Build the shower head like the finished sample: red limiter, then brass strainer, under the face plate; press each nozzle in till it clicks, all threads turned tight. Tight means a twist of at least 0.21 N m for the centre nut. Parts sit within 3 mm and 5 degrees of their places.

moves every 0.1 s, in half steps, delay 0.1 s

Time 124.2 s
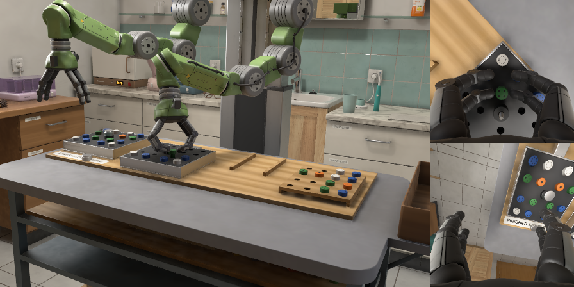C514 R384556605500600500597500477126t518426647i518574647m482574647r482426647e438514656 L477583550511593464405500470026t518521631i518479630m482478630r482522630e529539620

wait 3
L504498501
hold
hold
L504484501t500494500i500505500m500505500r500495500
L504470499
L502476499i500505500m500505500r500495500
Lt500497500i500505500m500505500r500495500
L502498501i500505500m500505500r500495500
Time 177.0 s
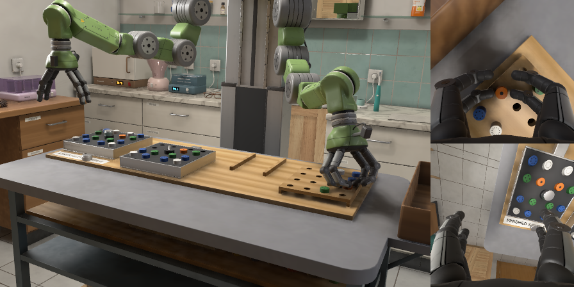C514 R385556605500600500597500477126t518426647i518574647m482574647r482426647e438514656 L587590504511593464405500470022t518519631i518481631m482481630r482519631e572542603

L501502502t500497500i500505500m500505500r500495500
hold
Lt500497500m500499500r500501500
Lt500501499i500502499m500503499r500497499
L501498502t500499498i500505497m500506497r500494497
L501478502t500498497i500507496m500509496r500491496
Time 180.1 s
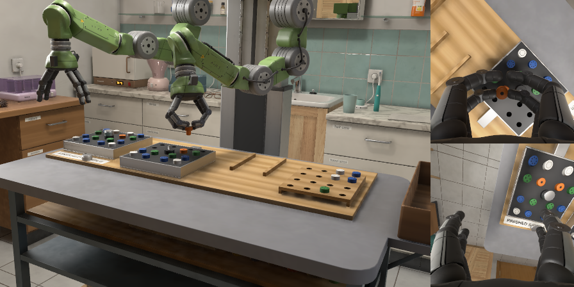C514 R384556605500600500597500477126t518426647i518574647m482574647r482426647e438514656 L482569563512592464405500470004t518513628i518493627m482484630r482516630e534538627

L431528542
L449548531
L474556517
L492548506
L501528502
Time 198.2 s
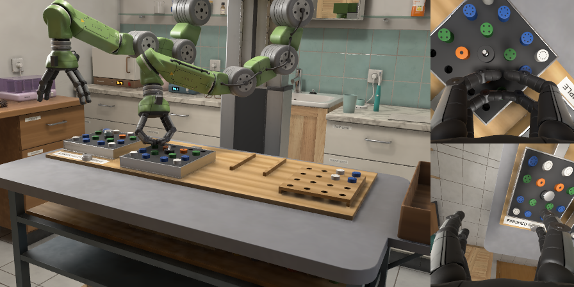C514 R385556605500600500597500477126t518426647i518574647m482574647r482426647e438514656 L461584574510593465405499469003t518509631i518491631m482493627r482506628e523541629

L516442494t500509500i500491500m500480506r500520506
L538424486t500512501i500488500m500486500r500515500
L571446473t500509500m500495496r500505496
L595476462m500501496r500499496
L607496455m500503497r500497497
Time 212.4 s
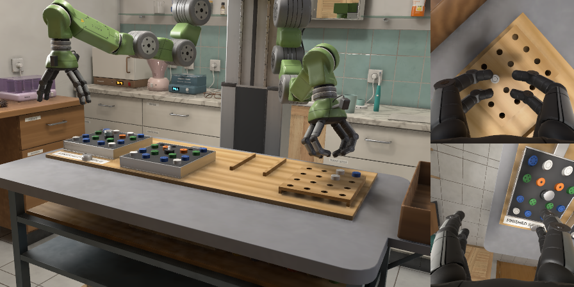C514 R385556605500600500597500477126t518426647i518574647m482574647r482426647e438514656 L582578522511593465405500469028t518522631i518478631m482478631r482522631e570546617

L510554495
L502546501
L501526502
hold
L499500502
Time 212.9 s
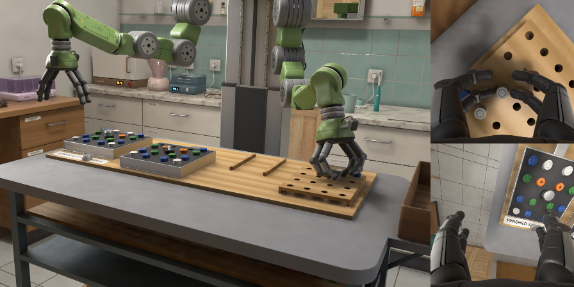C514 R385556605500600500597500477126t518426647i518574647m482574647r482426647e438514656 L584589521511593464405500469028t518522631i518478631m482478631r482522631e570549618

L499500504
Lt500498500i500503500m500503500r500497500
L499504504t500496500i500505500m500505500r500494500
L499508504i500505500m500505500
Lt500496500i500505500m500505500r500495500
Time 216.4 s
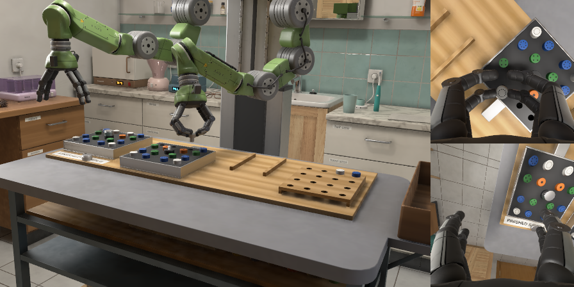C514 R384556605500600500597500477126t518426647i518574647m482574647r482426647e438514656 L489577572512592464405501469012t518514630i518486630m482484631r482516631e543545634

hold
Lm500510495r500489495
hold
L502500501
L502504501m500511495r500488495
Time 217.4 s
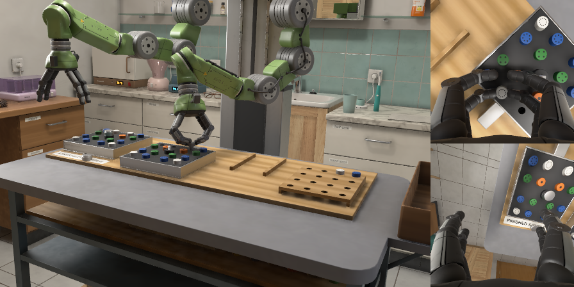C514 R384556605500600500597500477126t518426647i518574647m482574647r482426647e438514656 L488583573512593464405500469018t518517631i518483630m482483630r482516630e544548635

Lm500502496r500498496
Lm500501498r500499498
Lr500500499
Lm500500501r500501500
Lm500499501r500501500
Lr500502501
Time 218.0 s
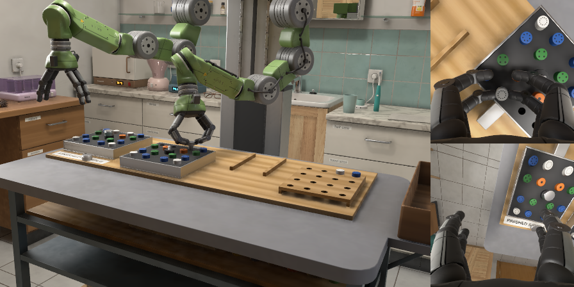C514 R384556605500600500597500477126t518426647i518574647m482574647r482426647e438514656 L488583573512593464405500469027t518522631i518478630m482482628r482518628e544548635

Lm500498501
Lm500497502r500503502
hold
Lr500502502
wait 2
L502484501t500496500i500503500m500503500r500497500
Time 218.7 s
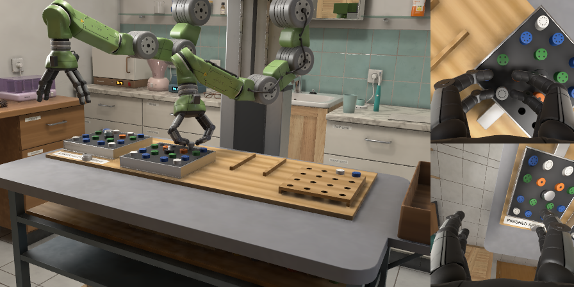C514 R384556605500600500597500477126t518426647i518574647m482574647r482426647e438514656 L488583573512593464405500469027t518522631i518478630m482479630r482521631e544548635

L502472501t500494500i500505500m500505500r500495500
L502476501r500495500
Lt500497500i500505500m500505500r500495500
Lt500498500i500505500m500505500r500495500
L502500501t500498500i500505500m500505500r500495500
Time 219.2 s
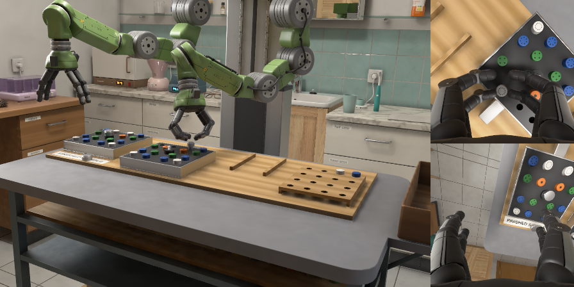C514 R384556605500600500597500477126t518426647i518574647m482574647r482426647e438514656 L488579573512593464405500469016t518516631i518484630m482485630r482515631e543546634

L502510501t500497500i500505500m500505500r500495500
L504520501t500496500i500504500
L504526499t500496500
L507530498t500499499i500502499m500502499r500497499
L507532498t500495497i500510495m500509496r500491496
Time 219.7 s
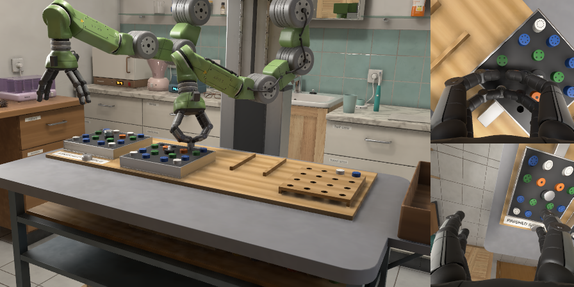C514 R384556605500600500597500477126t518426647i518574647m482574647r482426647e438514656 L488583572511593464405500469005t518511631i518490630m482491629r482509629e543548634

L509532498t500490493i500517489m500515492r500485492
L509530497t500490493i500517489m500515493r500485492
Lt500502502i500495503m500496505r500504505
Lt500503503i500494503m500495507r500505506
Li500494503m500493508r500507507
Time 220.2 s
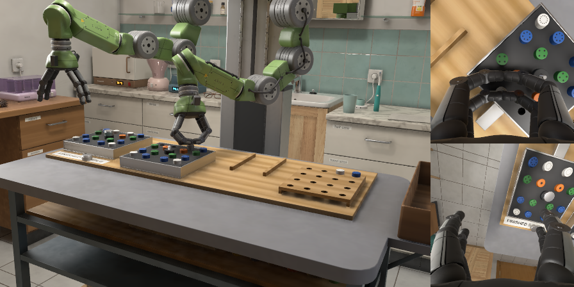C514 R384556606500600500597500477126t518426647i518574647m482574647r482426647e438514656 L488584573510593465405499469000t518508629i518495628m482494625r482506625e544548634

Lm500492509r500508508
L511526493m500491511r500509510
L514528489m500490511r500510510
Lm500488512r500511511
Lm500487512r500512511
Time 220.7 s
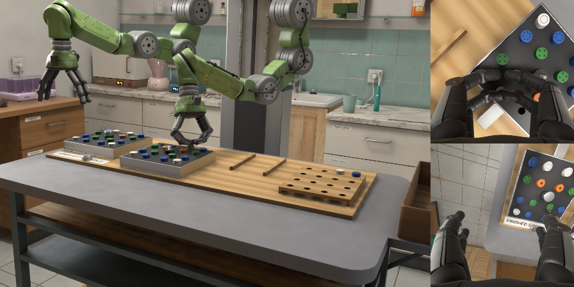C514 R384556606500600500597500477126t518426647i518574647m482574647r482426647e438514656 L488584573510593465405498470004t518510630i518490630m482495626r482506626e544548634

Lm500485513r500513512
Lm500484513r500514512
Lm500482514r500515512
L514532488m500481514r500516512
L517534486t500499500m500480514r500517512
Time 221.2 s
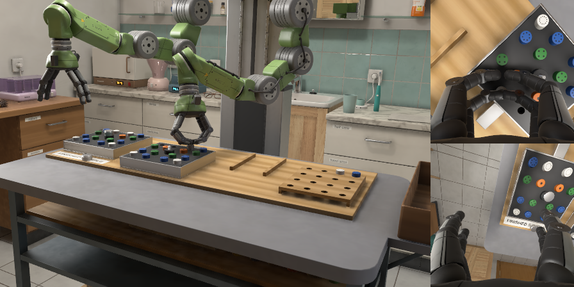C514 R384556606500600500597500477126t518426647i518574647m482574647r482426647e438514656 L488584572510593465405498469004t518510630i518490630m482493630r482509630e544548634

L516536490m500482511r500515510
Lr500513510
hold
L511534499
Lr500512509
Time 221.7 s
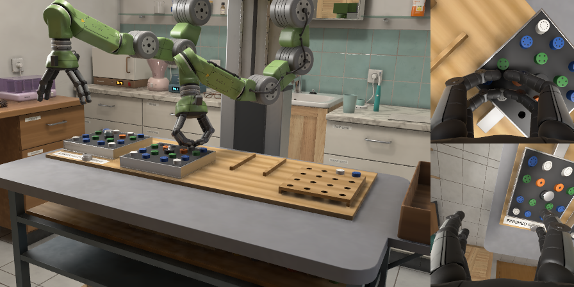C514 R385556606500600500597500477126t518426647i518574647m482574647r482426647e438514656 L489584571509593465405498469003t518509630i518490630m482491631r482510631e544548634

L507522504m500484510
L498500512t500501500
L507472511t500506500i500494500m500477508r500519507
L527446500t500512500i500489500m500473503r500524503
L557442484t500511500i500489500m500490495r500509495
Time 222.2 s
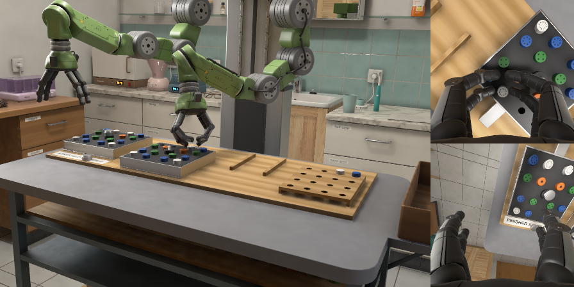C514 R384556605500600500597500477126t518426647i518574647m482574647r482426647e438514656 L491578571511593465405500469014t518515630i518485630m482471639r482526639e544546634

L585468473m500505492r500497493
L603492464m500510494r500492494
L606500459m500508496
L604502458
L604502458
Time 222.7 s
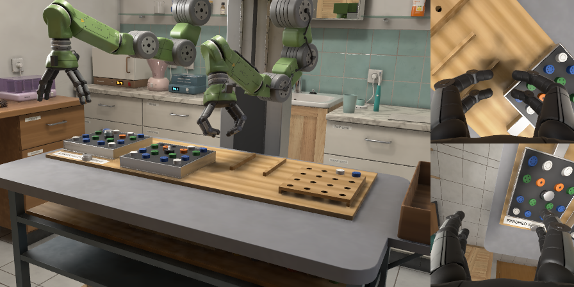C514 R385556605500600500597500477126t518426647i518574647m482574647r482426647e438514656 L513574563511593464405499469028t518522630i518478630m482477631r482523631e554546637

L604502460m500501500
L603500462
L605500463
L606500461
L604500460
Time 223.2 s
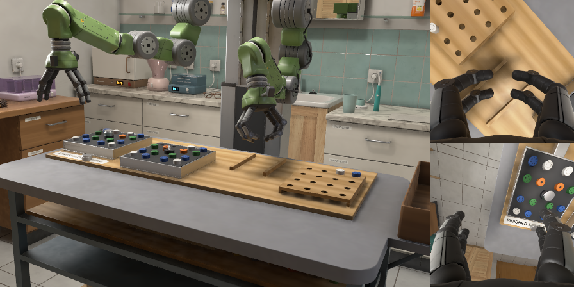C514 R384556605500600500597500477126t518426647i518574647m482574647r482426647e438514656 L543574552511593464405499470028t518522630i518478630m482478631r482522631e563548639

L604500460
L604500460
L604500460
L603500462
L603500462
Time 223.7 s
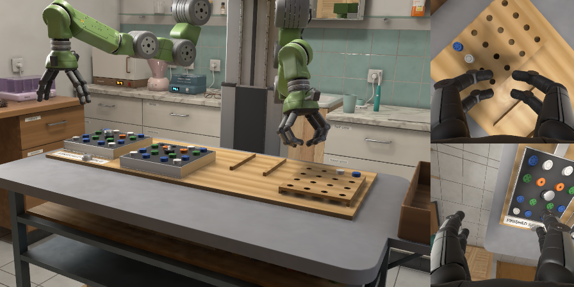C514 R384556605500600500597500477126t518426647i518574647m482574647r482426647e438514656 L570575541511593464405499470028t518522630i518478630m482478631r482522631e567548634

L596506464
L584514469
L561530479499500498500
L537548488
L516556494
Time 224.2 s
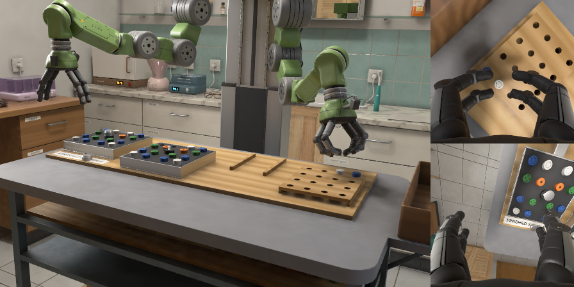C514 R385556605500600500597500477126t518426647i518574647m482574647r482426647e438514656 L589581534511593465405500470028t518522630i518478630m482478631r482522631e571549628

L506552500
L501536502
L499516504
hold
hold
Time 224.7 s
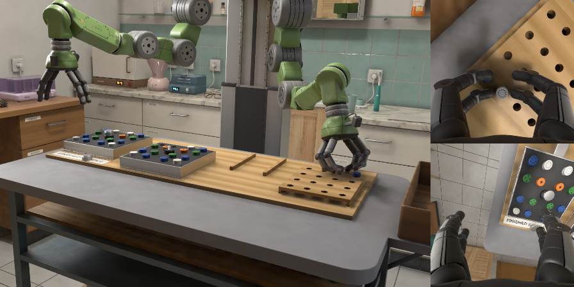C514 R385556605500600500597500477126t518426647i518574647m482574647r482426647e438514656 L590589533512593464405500469028t518522630i518478630m482478631r482522631e571551629

hold
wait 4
L499504502t500497500i500503500m500503500r500496500
L499508502t500495500i500505500m500505500r500495500
Lm500505500r500495500
L501504502t500497500i500505500m500505500r500495500
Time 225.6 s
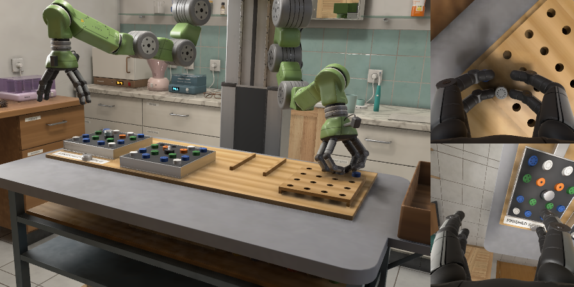C514 R384556605500600500597500477126t518426647i518574647m482574647r482426647e438514656 L590590534512593464405500469020t518518630i518482630m482482630r482518630e571551630

Lt500498500i500504500m500504500r500496500
Lt500497500m500499500r500500501
Lt500501499m500502499r500498499
L502500501t500500499i500503498m500505498r500495498
L501480502t500498498i500506496m500508496r500492496
L499452502i500506496m500509496r500491496
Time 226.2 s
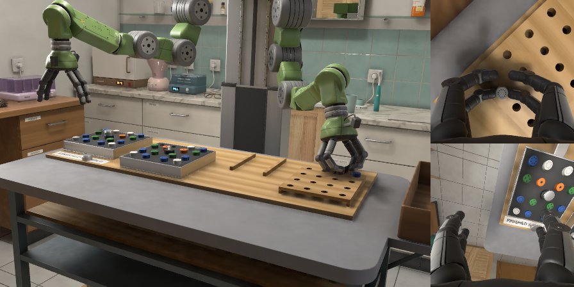C514 R385556605500600500597500477126t518426647i518574647m482574647r482426647e438514656 L590588534512593464405500469011t518516629i518488629m482484630r482516630e571551629

L490422505i500504498
L476408511
L449420524
L423444533
L407472539
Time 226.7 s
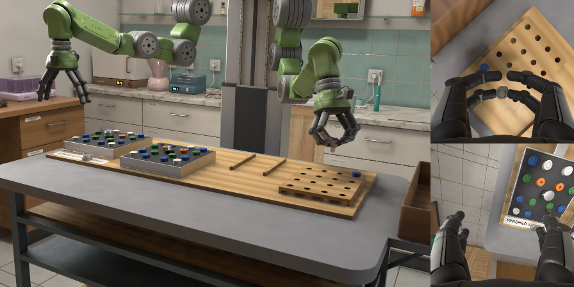C514 R385556605500600500597500477126t518426647i518574647m482574647r482426647e438514656 L580570538512592464405500469005t518514628i518492627m482484630r482516630e569546630

L399490543
L397498542
L397500542
L399500543
L399500543
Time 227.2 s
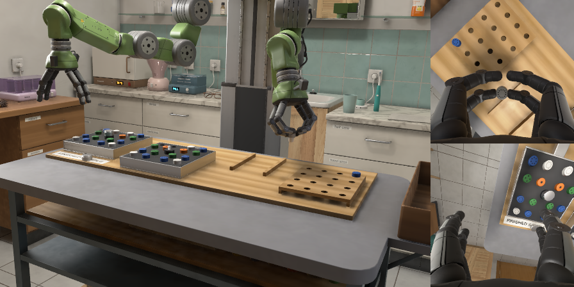C514 R384556605500600500597500477126t518426647i518574647m482574647r482426647e438514656 L553568548512592464405501469005t518514628i518492627m482484630r482516630e564546637

L399500543
L400502541
L400500541
L401500543
L401500543
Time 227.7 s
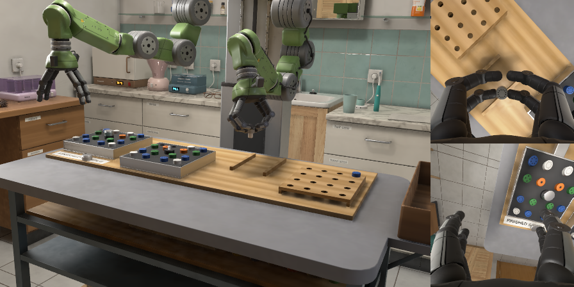C514 R384556605500600500597500477126t518426647i518574647m482574647r482426647e438514656 L526569559513592464405501469005t518514628i518492627m482484630r482516630e559545638

L399500543
L400498541
L402498542
L401498543
L401500543
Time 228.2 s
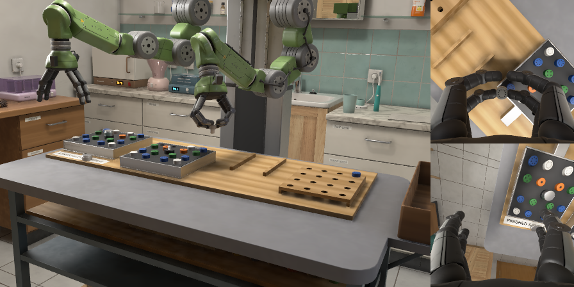C514 R384556605500600500597500477126t518426647i518574647m482574647r482426647e438514656 L499569570513592464405501469005t518514628i518492627m482484630r482516630e547542635

L402502542
L407508539
L423528533
L445548523
L473556513
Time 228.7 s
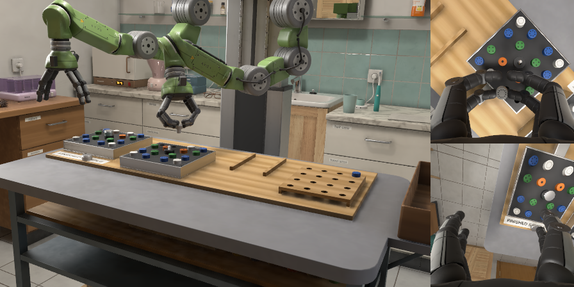C514 R384556605500600500597500477126t518426647i518574647m482574647r482426647e438514656 L476575579513592464405501469005t518514628i518492627m482484630r482516630e534541634

L493550504
L502530501
hold
L504500501
hold
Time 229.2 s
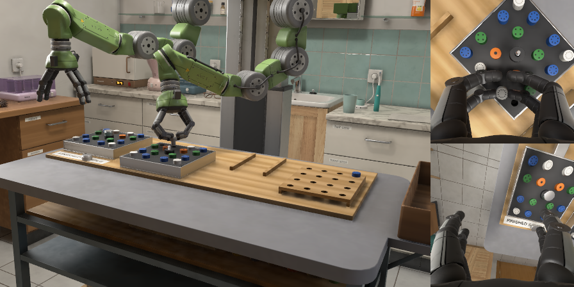C514 R384556605500600500597500477126t518426647i518574647m482574647r482426647e438514656 L475582580512593464405501469005t518514628i518492627m482484630r482516630e534545634

hold
hold
L504498499
L505498497
L504498499
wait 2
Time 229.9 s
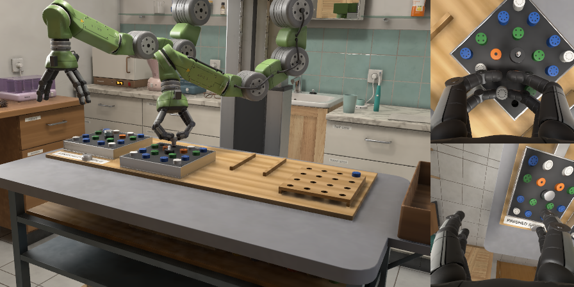C514 R384556605500600500597500477126t518426647i518574647m482574647r482426647e438514656 L475581579512593464405500469005t518514628i518492627m482484630r482516630e535545634

L504502501
L503504503
L503504503
L503504503
L504504501
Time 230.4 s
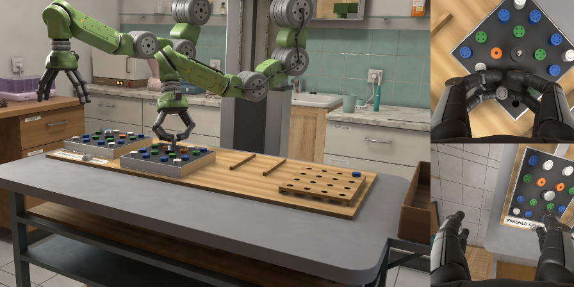C514 R384556605500600500597500477126t518426647i518574647m482574647r482426647e438514656 L475583580512593464405500470005t518514628i518492627m482484630r482516630e535545634

L502504501r500492497
L502502501t500502501i500497502m500505498r500495498
L504502501t500505502i500491503m500499500r500501500
Lt500507502i500487504m500495501r500505501
Lt500506501r500505500
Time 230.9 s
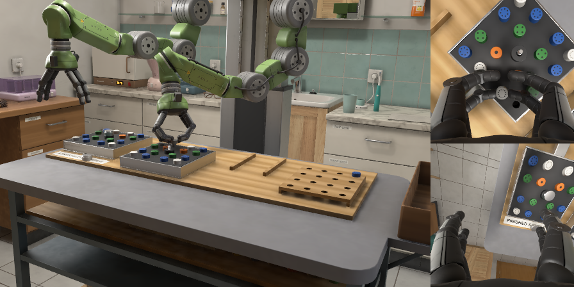C514 R384556605500600500597500477126t518426647i518574647m482574647r482426647e438514656 L475583580512593464405500469017t518518630i518485629m482482630r482518630e535546634

L502500501m500495500r500505500
Lm500498500r500502500
Li500499500
hold
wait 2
L504482499t500495500i500505500m500505500r500495500
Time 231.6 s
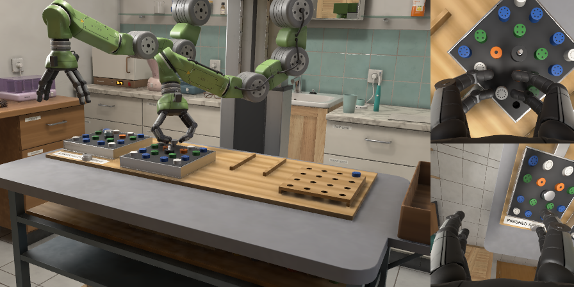C514 R384556605500600500597500477126t518426647i518574647m482574647r482426647e438514656 L475584580512593464405500469027t518522630i518479631m482478630r482522630e535546634

L504468499
L504474499t500496500i500505500m500505500r500495500
L502490501t500497500i500505500m500505500r500495500
Li500505500m500505500r500495500
L502500501t500497500i500505500m500505500r500495500
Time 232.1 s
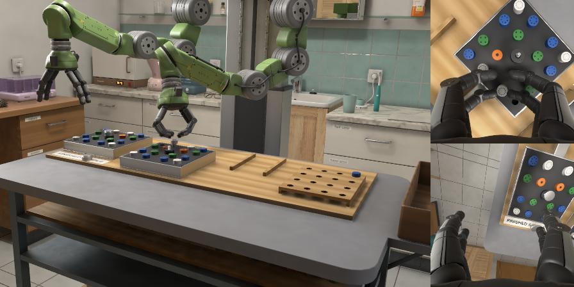C514 R384556605500600500597500477126t518426647i518574647m482574647r482426647e438514656 L475579579512593464405500469015t518516630i518485631m482485631r482515631e535544634

L504510501t500497500i500504500m500505500r500495500
L504520499t500497500i500503500
L504526499t500496500
L504528499t500499499i500503498m500503499r500498499
L507530498t500495496i500511494m500510495r500490495
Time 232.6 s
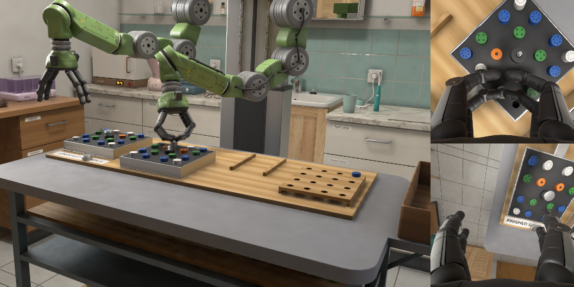C514 R384556605500600500597500477126t518426647i518574647m482574647r482426647e438514656 L475583579511593464405500469004t518511630i518491630m482492628r482508629e535546634

L507532498t500490494i500517489m500515492r500485492
L507530498t500490494i500515490m500514493r500485493
Lt500501503i500494504m500495505r500504505
Lt500503503i500493503m500494506r500505506
Lm500492507r500507507
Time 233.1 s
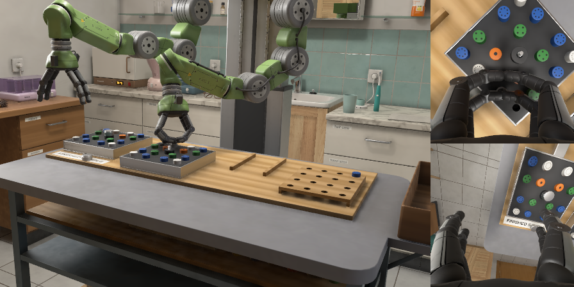C514 R385556605500600500597500477126t518426647i518574647m482574647r482426647e438514656 L475585579510593464405499469000t518509630i518493630m482494626r482506626e535546634

L508518502m500491508r500508507
L505496504m500490508r500509507
L507468504t500503500i500497500m500486508r500514508
L522440496t500509500i500491500m500481505r500519505
L544428486t500512501i500489501m500487500r500513500
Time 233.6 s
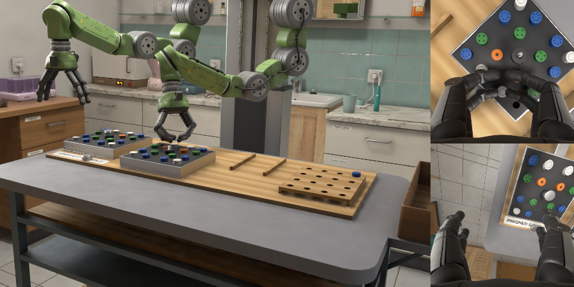C514 R384556605500600500597500477126t518426647i518574647m482574647r482426647e438514656 L477578578512593464405500470011t518514631i518487630m482481634r482519634e536544634

L575450474t500508500i500491500m500495497r500505497
L596480464i500495500m500501497r500499497
L607496457r500498498
L608500453m500502499r500498499
L607500455
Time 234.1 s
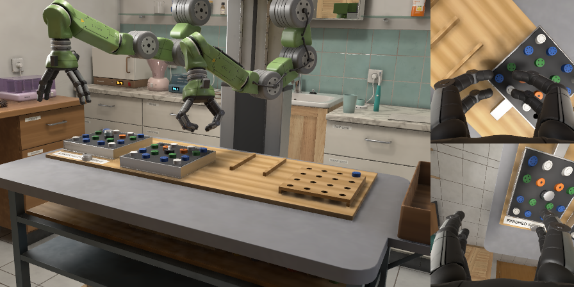C514 R385556605500600500597500477126t518426647i518574647m482574647r482426647e438514656 L500572569511593464405500470028t518522631i518478631m482477631r482523631e549544635

L607500457
L606500459
L609500458
L609500458
L607498457
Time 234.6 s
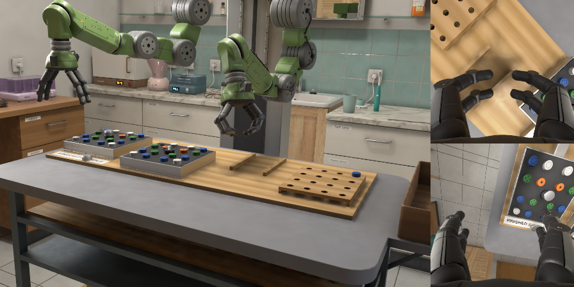C514 R384556605500600500597500477126t518426647i518574647m482574647r482426647e438514656 L528572558511593464405500470028t518522631i518478631m482478631r482522631e560547638

L607498457
L607500457
L604500458
L604498458
L607498457
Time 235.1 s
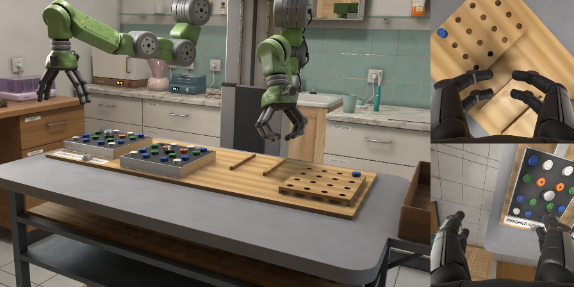C514 R384556605500600500597500477126t518426647i518574647m482574647r482426647e438514656 L553572547511593464405500470028t518522631i518478631m482478631r482522631e564547637

L607498457
L606500459
L606500459
L604500458
L600502459
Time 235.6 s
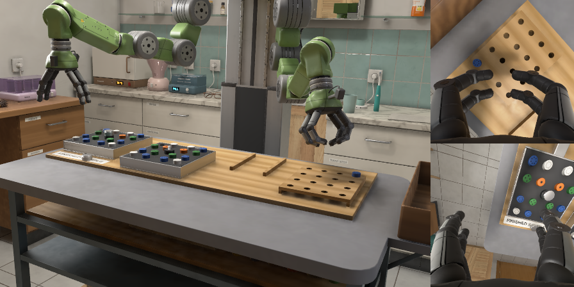C514 R384556605500600500597500477126t518426647i518574647m482574647r482426647e438514656 L584572535511593464405500470028t518522631i518478631m482478631r482522631e570546627

L583516467
L561532477
L539550487
L521558494
L507558498
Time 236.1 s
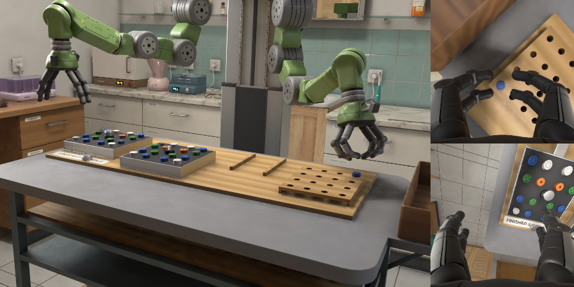C514 R385556605500600500597500477126t518426647i518574647m482574647r482426647e438514656 L599582529511593465405500470028t518522631i518478631m482478631r482522631e574548622

L502550501
L499528502
hold
L499500502
hold
